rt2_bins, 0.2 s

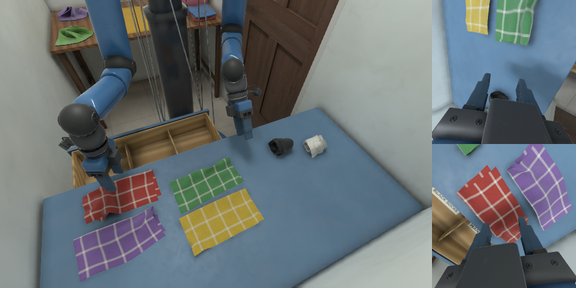R 467 -361 872, 13 -3 -99, 90 -42 13, 54. L 459 90 859, 57 0 -82, -82 0 -57, 51. Base. Camera 861 -220 1444, -54 27 -79, 41 91 2

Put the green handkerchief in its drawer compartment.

0 128 126 126 129 131 102 110 128 128 128 128 128 128 117 128 128 128
